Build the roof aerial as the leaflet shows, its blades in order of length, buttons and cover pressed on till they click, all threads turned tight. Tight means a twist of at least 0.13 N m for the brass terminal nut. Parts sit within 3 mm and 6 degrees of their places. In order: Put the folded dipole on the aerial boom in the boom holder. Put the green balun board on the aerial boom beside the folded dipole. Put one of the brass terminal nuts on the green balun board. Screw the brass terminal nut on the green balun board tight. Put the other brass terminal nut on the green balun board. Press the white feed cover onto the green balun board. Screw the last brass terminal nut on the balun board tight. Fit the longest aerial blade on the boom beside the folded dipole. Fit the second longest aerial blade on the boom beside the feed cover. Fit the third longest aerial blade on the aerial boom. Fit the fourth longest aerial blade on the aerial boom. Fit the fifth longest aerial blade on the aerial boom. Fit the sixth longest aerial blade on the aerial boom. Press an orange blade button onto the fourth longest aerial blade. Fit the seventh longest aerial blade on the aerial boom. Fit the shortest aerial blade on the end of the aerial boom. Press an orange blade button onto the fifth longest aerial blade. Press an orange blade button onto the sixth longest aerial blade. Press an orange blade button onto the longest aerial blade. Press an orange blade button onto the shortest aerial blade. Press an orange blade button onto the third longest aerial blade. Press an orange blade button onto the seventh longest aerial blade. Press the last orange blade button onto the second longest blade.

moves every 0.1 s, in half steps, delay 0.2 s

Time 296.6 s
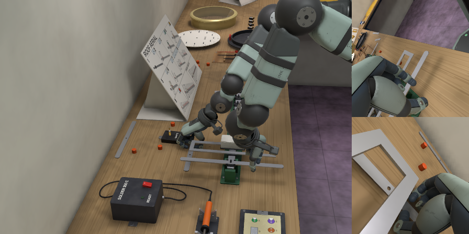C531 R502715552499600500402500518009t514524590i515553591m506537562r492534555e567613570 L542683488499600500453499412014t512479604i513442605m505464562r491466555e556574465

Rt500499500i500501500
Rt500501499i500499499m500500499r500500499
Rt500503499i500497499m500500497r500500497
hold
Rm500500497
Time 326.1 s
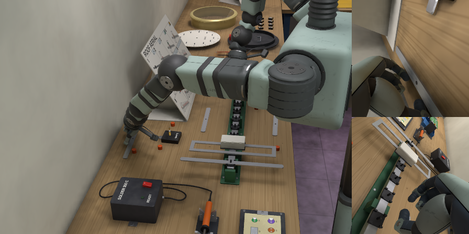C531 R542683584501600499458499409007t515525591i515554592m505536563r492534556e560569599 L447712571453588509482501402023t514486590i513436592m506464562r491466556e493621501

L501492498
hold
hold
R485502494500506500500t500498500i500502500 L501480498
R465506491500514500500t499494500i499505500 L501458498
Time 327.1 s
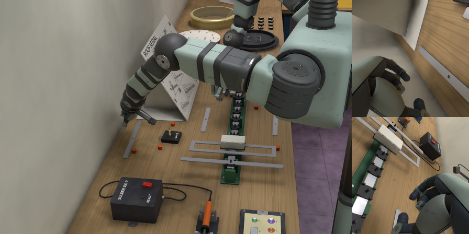C531 R529685582501600498442499419016t514520591i514559592m505536563r492534556e557572599 L447695571453588509482501402022t514485590i513437592m506464562r491466556e493606500

R385520476502550501500 L548424422495500474500
R383520475502550501500 L562456402496500473500e496426428
R381520475501550503500 L570482392496500473500e495446425
R380520477501550503500 L573496391496502473500e496460428
R381520479500550500500 L570500392494502472500e497468430
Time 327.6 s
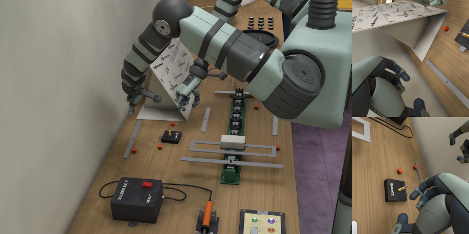C531 R498691577501600499413501451016t514519591i514559592m505536563r492534556e546579591 L458675553471596506483501402022t514485590i513437592m506464562r491466556e494581488

R385522481500550500500 L567504402495500474500e495478436
R390522480502548501500 L560510414496500477500
R398524481502546501500 L549520429495500481500
R413526485502540501500 L536526447495500485500
R435532490502532501500 L523528468497500490500
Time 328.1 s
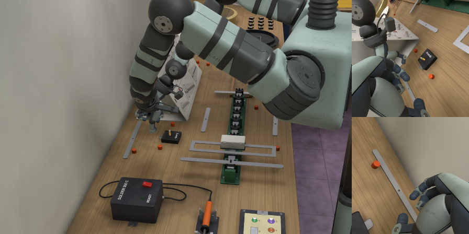C531 R466698571501600499400501494016t514519591i514559592m505536563r492534556e533590578 L476677527494600502482501402022t514485590i513437592m506464562r491466556e493572469

R454534492502526501500 L512526485
R475530499502516501500 L506516496
R489524500
R499512502
hold
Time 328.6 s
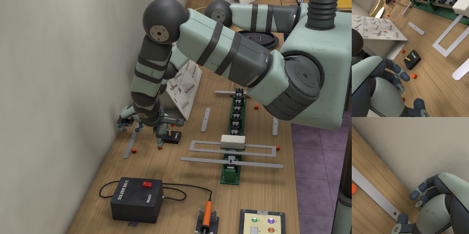C531 R452706568501600499402501518016t514519591i514559592m505536563r492534556e527607568 L480683521500600501482501402022t514485590i513437592m506464562r491466556e491575466

hold
hold
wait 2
R503498503 L503498503
R505498504
hold
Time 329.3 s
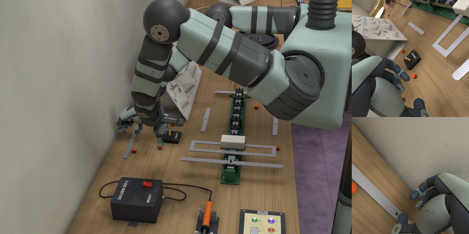C531 R451707569501600500402501518016t514519591i514559592m505536563r492534556e527609568 L480683521499600501482500402022t514485590i513437592m506464562r491466556e491575466

hold
hold
R503510499499498502500
R504522500
R506528502499496502500
R504526501
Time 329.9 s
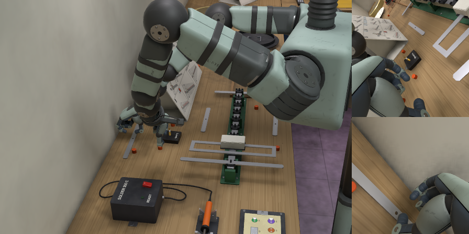C531 R451708569501600500402501518016t514519591i514559592m505536563r492534556e527610568 L480683521499600501482500402022t514485590i513437592m506464562r491466556e491575466

R504520501
R503514499
R503506499500500500500
Ri500501500
Ri500502500
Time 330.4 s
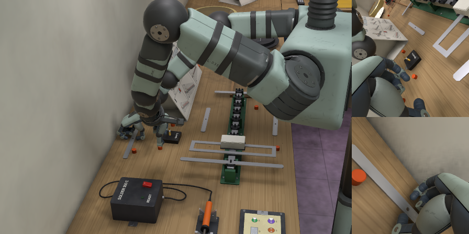C531 R451715569499600499401499516016t514519591i514558591m505536563r492534556e527616568 L480683521499600500482500402022t514485590i513437592m506464562r491466556e491575466

hold
R504502500t501502500i500499501
Rt501505500i500496501
R504504500
Ri500495500
Rt500502500i500495500
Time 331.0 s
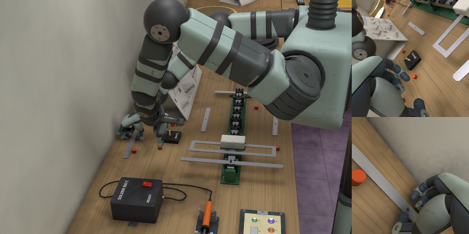C531 R451715569499600499401499516013t514522590i514557591m505536563r492534556e527616568 L480683521499600501482500402022t514485590i513437592m506464562r491466556e491575466

hold
R504506500t500502501i500496501
Rt500502501i500496501
Rt500503501i500496501
Rt500499500i500500501
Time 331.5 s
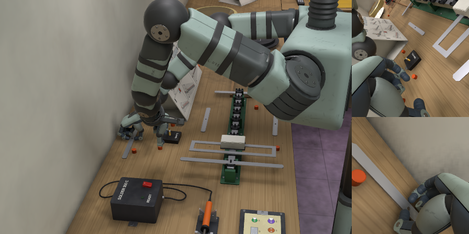C531 R451715569499600499401499516006t514525590i515551591m505536563r492534556e527616568 L480683521499600501482500402022t514485590i513437592m506464562r491466556e491575466

R506506500t500501499i500498499m500500499r500500499
Rt500503498i500497498m500500497r500500497
hold
Rm500500497
Ri501496499m500500497r500500498
hold
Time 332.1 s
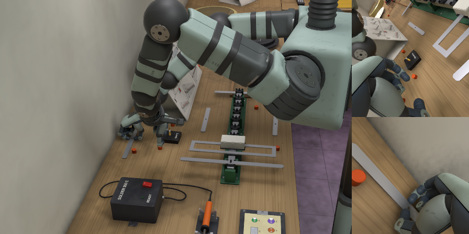C531 R451715569499600499401499516005t514526590i515550591m505536559r492534553e527616568 L480683521499600501482500402022t514485590i513437592m506464562r491466556e491575466

hold
R504490500m500500498r500500498
R504480500
R503462499t500504499m500501498r500501498
R504444500t501505498i501495498
R504422501 L504498500
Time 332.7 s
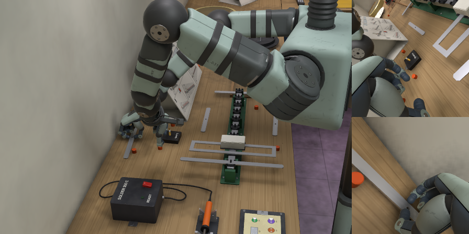C531 R451712569500600499401500516005t514526590i516550591m505536556r492534550e527614568 L480683521499600500482500402022t514485590i513437592m506464562r491466556e491575466

R504406500500496500500i500495498m500501498r500501498
R517402496497484501500
R535402492497468503500
R563422486497456503500
R590448479496450505500
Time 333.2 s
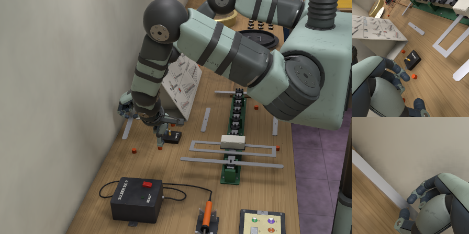C531 R453693569499600499401499511006t515525590i515550592m505538554r492536548e530595570 L480683521499600501482500402022t514485590i513437592m506464562r491466556e491575466

R604474476496450505500
R606490475496450505500
R607498473496450505500
R607500473494450504500
R609500474495448502500
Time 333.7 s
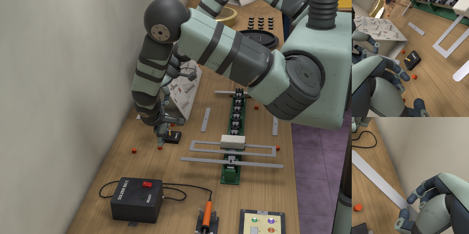C531 R475680563496600495406494467006t515525590i515550592m505538553r492536547e541576579 L480683521499600501482500402022t514485590i513437592m506464562r491466556e491575466

R609500474497448503500
R609500474496450505500
R609500474496450505500
R607504473496450505500
R603510474496450505500
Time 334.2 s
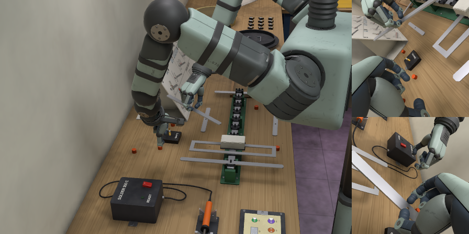C531 R507679555495599488435488425006t515525590i515550592m505538553r492536547e548572587 L480683521499600500482500402022t514485590i513437592m506464562r491466556e491575466

R596524475497452503500
R583538479497456503500
R562548486497464503500
R538552491497474501500
R521542495500486500500
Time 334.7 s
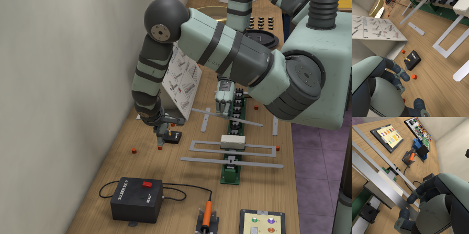C531 R532685548497598483473482405006t515525590i515550592m505538553r492536547e548576591 L480683521499600500482500402022t514485590i513437592m506464562r491466556e491575466

R512528496
R508514497
hold
hold
hold
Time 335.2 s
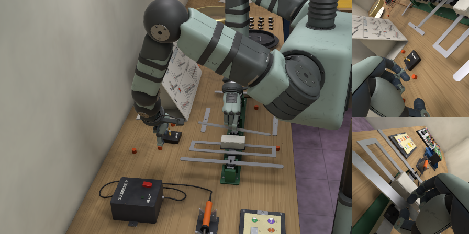C531 R536694547498598482481482403006t515525590i515550592m505538553r492536547e543586593 L480683522499600500482500402022t514485590i513437592m506464562r491466556e491575466

hold
hold
hold
R501500498
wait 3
R502500501499498497500t500505499i501494497m500500499r500501499
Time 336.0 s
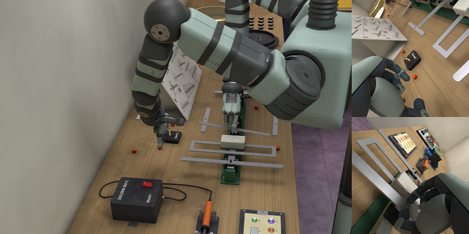C531 R536694547498598482481482403006t515525590i515550592m505538553r492536547e543586592 L480683521499600500482500402022t514485590i513437592m506464562r491466556e491575466

R504504501499494491500
R504508501499494487500
R502510501498494484500
R502510501498494488500
R502508501
R503508499
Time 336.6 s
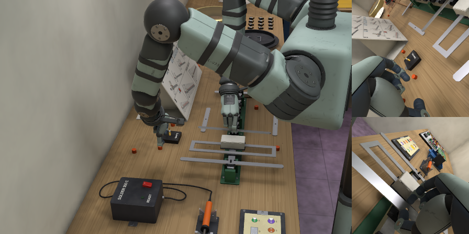C531 R536695547506598481483482403006t515525592i515549591m505538552r492537547e541587591 L480683521499600500482500402022t514485590i513437592m506464562r491466556e491575466

R503508499
R503508499
R502508501
R502508501
R502510501
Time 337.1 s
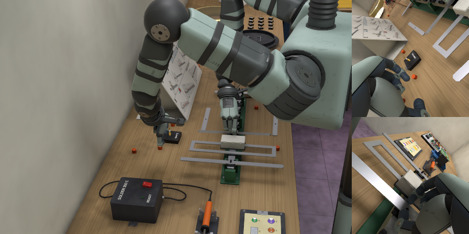C531 R537698547510598481485482403006t515525592i515549591m505538552r492537547e540590591 L480683521499600501482500402022t514485590i513437592m506464562r491466556e491575466

R502508501
R503496499
hold
hold
hold
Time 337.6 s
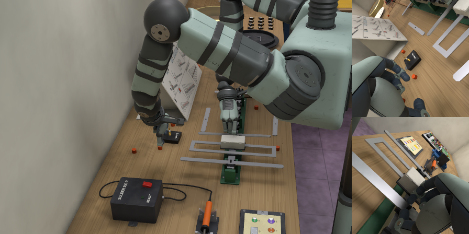C531 R537699547510598481485482403006t515525591i515549592m505538552r492537547e540591591 L480683522499600500482500402022t514485590i513437592m506464562r491466556e491575467

R502500501
hold
R502498501t500503499i500497499
R502496501t500499500i500499500
Ri500501500
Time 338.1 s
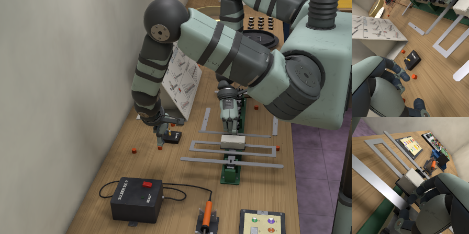C531 R537699547510598481485482403006t515525591i515549592m505538552r492537547e540591591 L480683521499600500482500402022t514485590i513437592m506464562r491466556e491575466

hold
Rt500498500i500502500
Rt500497500i499505500m500499504r500499504
Rt500498500m500498506
Rt500500499m500499507r500499504
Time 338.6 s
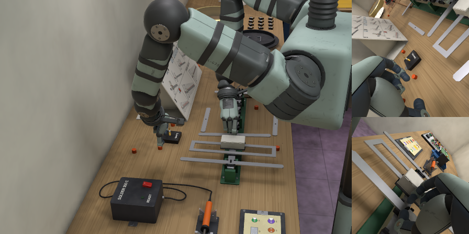C531 R537699547510598481485482403007t514524591i515550592m505538552r492537547e540591591 L480683522499600500482500402022t514485590i513437592m506464562r491466556e491575466

Rm500500505r500499504
Ri500501500m500500504r500499504
Ri500501500m500500502r500499503
Ri500502500
hold
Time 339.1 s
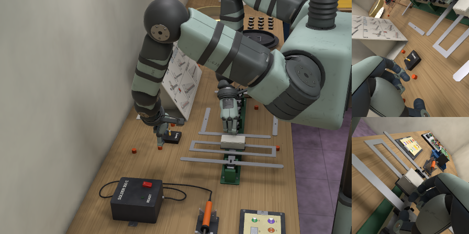C531 R537699547510598481485482403010t514523590i515554592m505536561r492535553e540591591 L480683522499600500482500402022t514485590i513437592m506464562r491466556e491575466

hold
hold
R503482499
R503462499
R503446499
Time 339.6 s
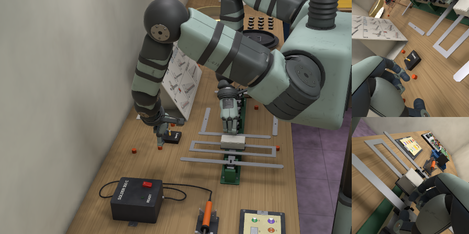C531 R537699547510598481485482403010t514523590i515556592m505536561r492534554e540591591 L480683522499600500482500402022t514485590i513437592m506464562r491466556e491575466

R498434499500504500500i500499500m500500501r500500501
R484428502503522499500
R463430507505542498500
R440448511508558497500
R423468515510564497500
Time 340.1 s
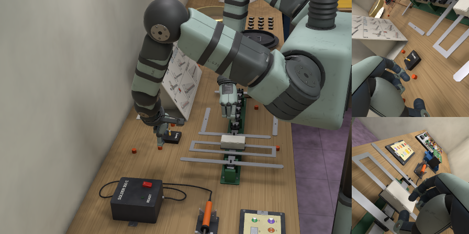C531 R535684548509598481478483404010t514523590i515556592m505536562r492534555e547576589 L480683521499600500482500402022t514485590i513437592m506464562r491466556e491575466

R416486516510566497500
R410494516510568497500
R410498516510568497500
R412498515510566497500
R412500515510566497500
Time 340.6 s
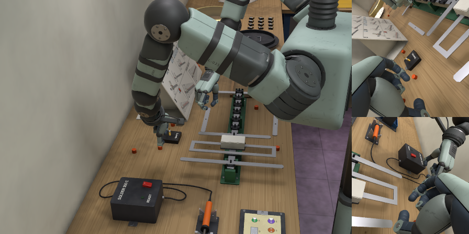C531 R517676551503599485432491427010t514523590i515555592m505536562r492534555e551567585 L480683522499600500482500402022t514485590i513437592m506464562r491466556e491575467

R412500515510566497500
R415504514510566497500
R418508513509564499500e469522449
R434516510506556500500e469534486
R453524511504544500500e470542501
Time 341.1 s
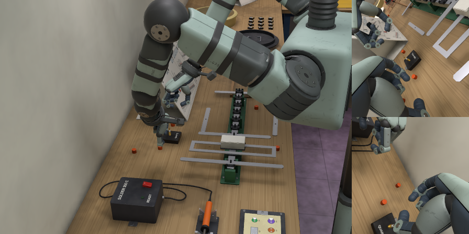C531 R489677557500600495401500485010t514523590i515555592m505536562r492534555e545566566 L480683521499600500482500402022t514485590i513437592m506464562r491466556e491575467

R473528509504528500500e474540507
R490524505503512499500e481532510
R499512502e491516507
Re496508505
hold
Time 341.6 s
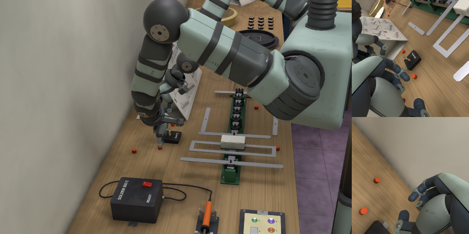C531 R477683559500600499402501519010t514523590i515555592m505536562r492534555e538575566 L480683521499600500482500402022t514485590i513437592m506464562r491466556e491575466

hold
R502500501
hold
B498497500
B494489500
B487477500
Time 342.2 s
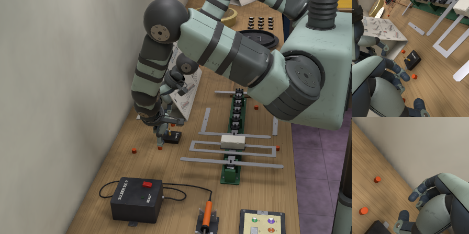C531 R477684559500600499402501519010t514523590i515555592m505536562r492534555e538575566 L480683521499600501482500402022t514485590i513437592m506464562r491466556e491575466

B480465500
B475455500
B472449500
B470447501
B470447501
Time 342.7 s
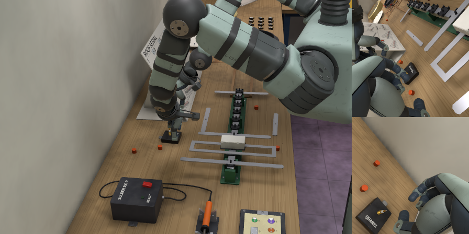C531 R490684568501600499402501519010t514523590i515555592m505536562r492534555e551575576 L494683531500600501482501402022t514485590i513437592m506464562r491466556e505575476

B473452500
B477459500
B482468500
B488479500
B495490500
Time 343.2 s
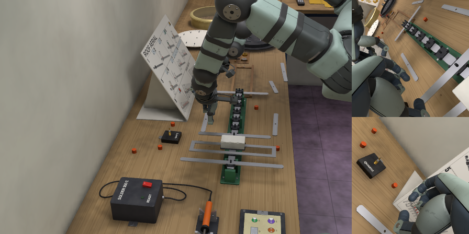C531 R516683586500600499402500519010t514523590i515555592m505536562r492534555e576575593 L520683549499600500482500402022t514485590i513437592m506464562r491466556e530575493

B498492500
B497483500
B495469500
B493456500
B491446500
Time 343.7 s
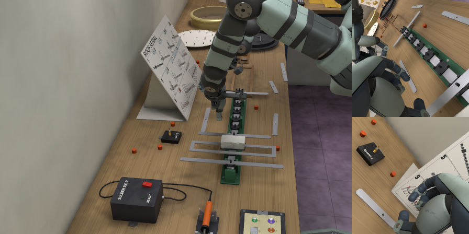C531 R522684590501600499402501519010t514523590i515555592m505536562r492534555e583576599 L525683553500600501483501402022t514485590i513437592m506464562r491466556e537575500

B490440500
B490438501
B491442501
B491448500
B493456500
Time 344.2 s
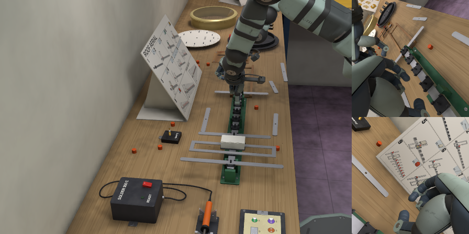C531 R540683617500600499402500519010t514523590i515555592m505536562r492534555e600575623 L544683579499600500482500402022t514485590i513437592m506464562r491466556e554575524

B495466500
B497480500
hold
hold
hold
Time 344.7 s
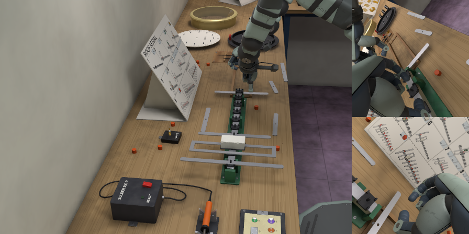C531 R553684635500600499402500519010t514523590i515555592m505536562r492534555e613575641 L556683598499600500483500402022t514485590i513437592m506464562r491466556e566575541

hold
hold
hold
hold
hold
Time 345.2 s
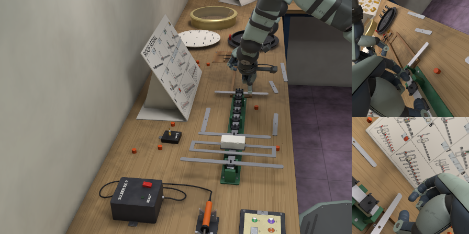C531 R552684633501600499402501519010t514523590i515555592m505536562r492534555e612575641 L555683596500600501483501402022t514485590i513437592m506464562r491466556e566575541

hold
R502512501t500498500i500503500 L502498501500472500500
R503526503t499494501i499506500 L503498503500442500500
R503540503t499492501i499508500 L503498503500432500500
R501548503t499494500 L503498503500436500500
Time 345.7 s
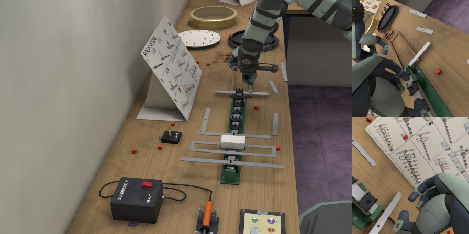C531 R552685634501600499402501519011t514523590i515556592m505536562r492534555e612576641 L555683596500600500491500400022t514485590i513437592m506464562r491466556e566575541

R501548503e481546516 L502498501500460500500
R500542504e486544529 L502498501
R501532503e489536522 L502498501500498500500
R502520501
R504508501
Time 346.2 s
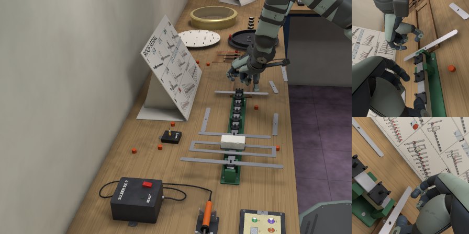C531 R552696634501600499402501519022t513515591i514564592m505536562r492534555e607586644 L555683597500600501534501406022t514485590i513437592m506464562r491466556e568572543

R504502500500498500500
hold
hold
L502500501
hold
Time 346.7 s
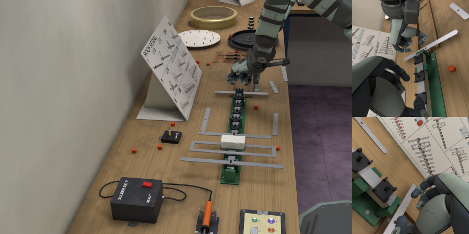C531 R552700635501600499402501518022t513515591i514564592m505536562r492534555e607589645 L555683597500600501534501406022t514485590i513437592m506464562r491466556e568572543

R502504501
R504514501
R506526500
R506532500
R506532500
R504530501
